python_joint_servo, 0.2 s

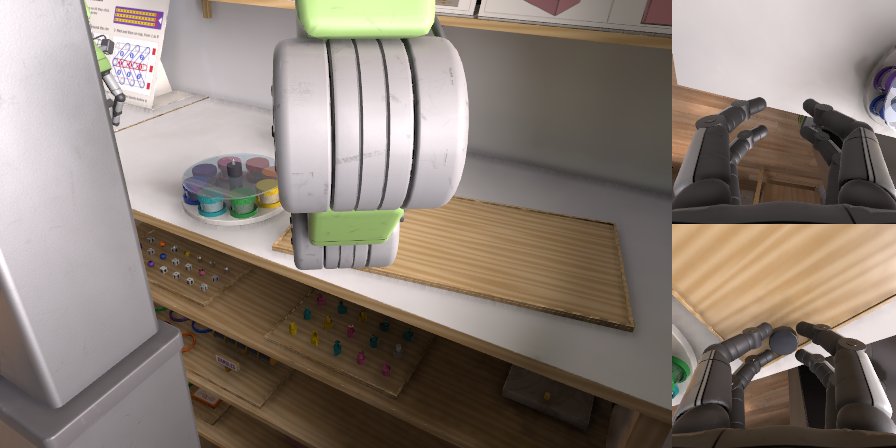R joints -35 -35 65 76 130 134 -83, 344 -12 838, 0 0 -100, -37 -93 0, 26, tips 18 -20 147, 18 21 147, -18 21 147, -18 -21 147. L joints 50 -25 84 54 61 -150 115, 328 496 935, 0 0 -100, 23 -97 0, 40, tips 18 28 147, 18 -28 147, -18 -28 146, -18 28 147. Torso joints 721. Base. Camera -256 -385 1277, 74 43 -52, 51 -86 1
right.servo_j([-0.611, -0.616, 1.137, 1.320, 2.276, 2.337, -1.445])
right.gripper.move(0.026)
right.move_thumb(0.018, -0.020, 0.147)
right.move_index(0.018, 0.021, 0.147)
right.move_middle(-0.018, 0.021, 0.147)
right.move_ring(-0.018, -0.021, 0.147)
left.servo_j([0.875, -0.432, 1.463, 0.948, 1.068, -2.611, 2.002])
left.gripper.move(0.040)
left.move_thumb(0.018, 0.028, 0.147)
left.move_index(0.018, -0.028, 0.147)
left.move_middle(-0.018, -0.028, 0.146)
left.move_ring(-0.018, 0.028, 0.147)
torso.move(0.721)
base.move(0.000, 0.000, 0.000)

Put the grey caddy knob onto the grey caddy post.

right.servo_j([-0.611, -0.613, 1.123, 1.326, 2.287, 2.320, -1.433])
right.gripper.move(0.016)
right.move_thumb(0.018, -0.017, 0.146)
right.move_index(0.018, 0.017, 0.146)
right.move_middle(-0.018, 0.017, 0.146)
right.move_ring(-0.018, -0.017, 0.146)
left.move_thumb(0.018, 0.029, 0.147)
left.move_index(0.018, -0.027, 0.147)
left.move_ring(-0.018, 0.029, 0.147)
